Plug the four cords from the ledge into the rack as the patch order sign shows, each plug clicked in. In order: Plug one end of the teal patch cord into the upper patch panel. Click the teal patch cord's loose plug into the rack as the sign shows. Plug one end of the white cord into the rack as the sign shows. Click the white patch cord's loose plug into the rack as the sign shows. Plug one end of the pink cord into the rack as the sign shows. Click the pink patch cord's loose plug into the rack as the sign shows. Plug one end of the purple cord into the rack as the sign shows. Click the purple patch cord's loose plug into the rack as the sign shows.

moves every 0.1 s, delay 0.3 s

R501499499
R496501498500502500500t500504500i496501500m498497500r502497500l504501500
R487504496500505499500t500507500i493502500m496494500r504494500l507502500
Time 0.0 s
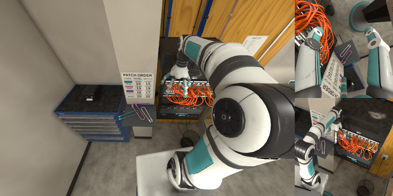C546 R546599371500600500401500486158t500410647i585472647m553573647r447573647l415472647e543529270

R476509494500512497500t500510500i491503500m494492500r506492500l509503500
R465513493499520494500t500510500i491503500m494492500r506492500l509503500
R459517493500526493500t500509500i490503500m494492500r506492500l510503500
R458521494501529492500t500506500i490504500m494491500r506491500l510504500
R459523495503529493500t500505500i490504500m494491500r506491500l510504500
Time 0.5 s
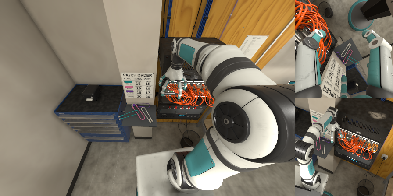C546 R538602370504600499400504499146t500419647i577475647m547565647r453565647l423475647e542529269

R460524497505527493500t500505500i490504500m494491500r506491500l510504500
R461526497506526493500t500506500i490503500m494491500r507491500l510503500
R462528498507525494500t500507500i489503500m493491500r507491500l511503500
R462529499509524495500t500508500i489503500m493491500r507491500l511503500
R463529500509522496500t500509500i489503500m493491500r507491500l511503500
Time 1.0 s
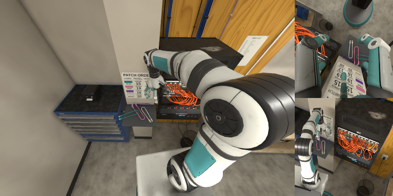C546 R516614367518598499414517549117t500430647i562480647m538552647r462552647l438480647e540530275

R465530500510521497500t500509500i489504500m493491500r507491500l511504500
R466531501510520497500t500509500i489504500m493491500r507491500l511504500
R466532501510518498500t500509500i489504500m493490500r507490500l511504500
R466532502511517499500t500510500i489504500m493490500r507490500l511504500
R467533502512517500500t500510500i489504500m493490500r507490500l511504500
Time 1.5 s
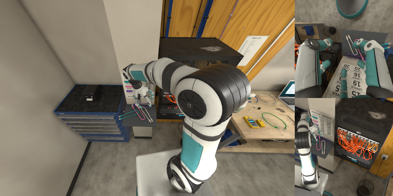C546 R495631368529596505444512582087t500443647i546485647m528539647r472539647l454485647e531532285

R468533503512516500500t500511499i488504499m493490499r507490499l512504499
R469534503511515501500t500511499i488503499m493491499r507491499l512503499
R469534503511515502500t500511500i494501500m496495500r504495500l506502500
R469534504510513502500t500511500i495501500m497496500r503496500l505501500
R470534504509511502500t500511500r501498500
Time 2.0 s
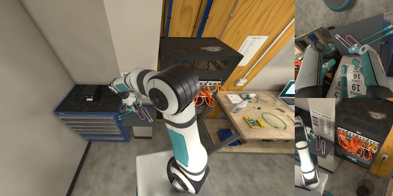C546 R476650370535593514473495596053t500458647i530491647m518525647r482525647l470491647e517538296

R470535504507508502500t500503498i493503497m496494497r504494497l507502497
R471535505505505502500t500513494i479507489m487483489r512483489l520507489
R471536506503503502500t500502500i501500500m501501500r500501500l499500500
R471536506t500500502i506498503m504505503r496505503l494498503
R472536506t500496503i510497505m506508505r494508505l491497505
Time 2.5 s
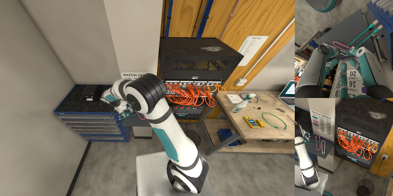C546 R459669373536591521494479598031t500472645i521493645m513518645r487518645l479493645e500550305

R473535506t500507497i490503495m494491495r506491495l510503495
R477530505t500500501i502499501m501502501r499502501l498499501
R483522503t500500502
R491512501t500497502
hold
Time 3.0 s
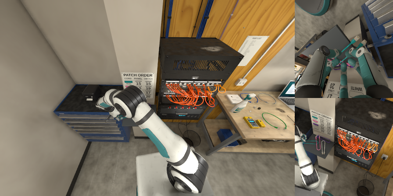C546 R443689377536591522496478597021t500478644i516495644m510514644r490514643l484495643e486568312

R501499500
Ri501500500l499500500
hold
hold
hold
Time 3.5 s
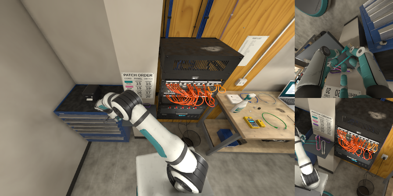C546 R439694378535591522496478597032t500476646i523492647m514520647r486520647l477492647e482575314

R502497498
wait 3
Rt500504500i509497499m498497500r498502500l498499500
R502499499
Ri510497500
Ri510497501l499500500
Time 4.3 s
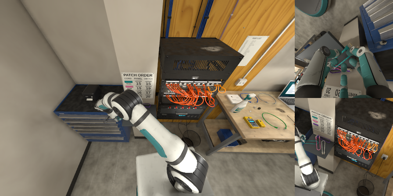C546 R439694377535591522496478597032t500476646i523492646m514520647r486520647l477492646e482574314

hold
hold
hold
hold
hold
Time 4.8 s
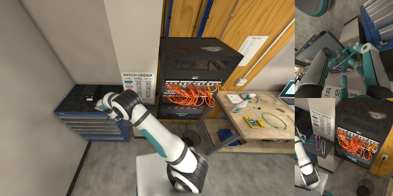C546 R440694377535591522496478597029t500480646i536488646m512517647r484522647l475492646e482574314

R500504498
R499510498
R500514498
R501514498
R502511499
R504508501
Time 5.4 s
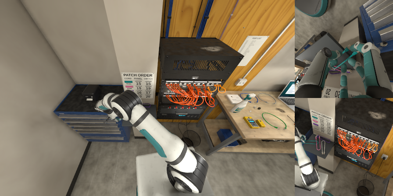C546 R439696377535591522496478597029t500480646i538488647m512517647r484522647l475492646e481576314

R505506501
R504505501
hold
hold
R501499499
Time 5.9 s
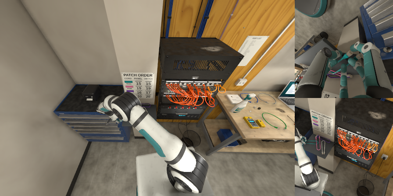C546 R440702377535591522496478597029t500480646i538488647m512517647r484522647l475492646e480579316

hold
R501499499501500500500
R501499499504500497500
R501500498507499494500
R500501497509499492500
R500500498509499493500t500499501
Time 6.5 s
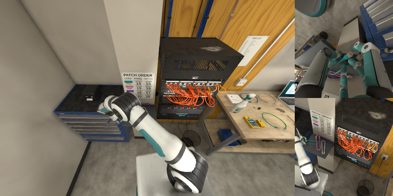C546 R440703378536590524496476597029t500480646i538488647m512517647r484522647l475492646e480580316

R501499499505499496500
R502499499t500498501
hold
hold
hold
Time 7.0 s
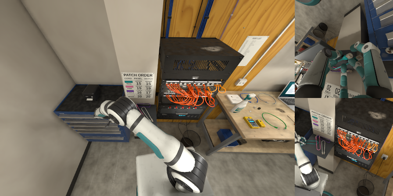C546 R440704378545583535491466593029t500480647i538488647m512517647r484522647l475492646e476584313

R502499499
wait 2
Rt500499500m499498500
Rt500504500m498497499
hold
Rm498497499
Rm498497499
Rm498497499
Rm498497499
Rm498497499
Rm498497499
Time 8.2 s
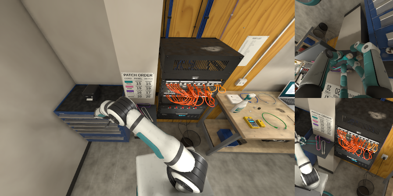C546 R440704378545583534491466594024t500483647i538488647m510513645r484522647l475492646e476584313

Rm498497498
Rm498497498
Rm497496498
hold
Rt500504499
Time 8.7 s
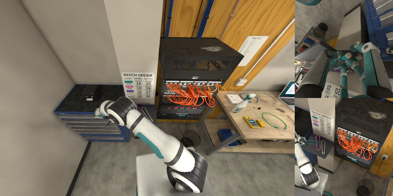C546 R440704378545583534491466594021t500483647i538488647m507510644r484522647l475492646e476584313

Rm498496497
hold
Rt500504499
Rm498496498
Rt500504499
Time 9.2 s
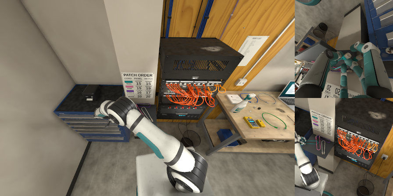C546 R440704378545583534491466594019t500484647i538488647m506508644r484522647l475492646e476584313

Rt500504499
hold
Rt500504499
hold
hold
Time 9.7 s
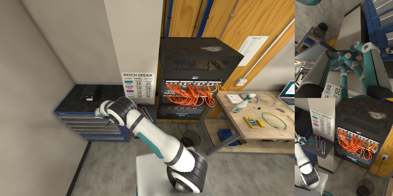C546 R440704378545583534491466594019t500484648i538488647m506509644r484522647l475492646e476584313

R503497499499499505500
R503494500497499511500
R504491500495497518500
R504491500493495523500
R505490500492495526500t500506498
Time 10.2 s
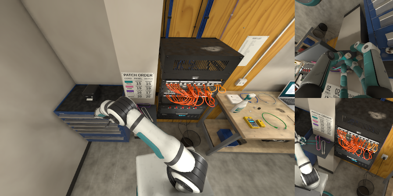C546 R440703378542584534492466594019t500485648i538488647m506509644r484522647l475492646e477582313

R505491500492495526500
R504492500493495522500
R503494501494495518500t500506498
R502495500495496516500t500507497
R503496500496496514500t500509496
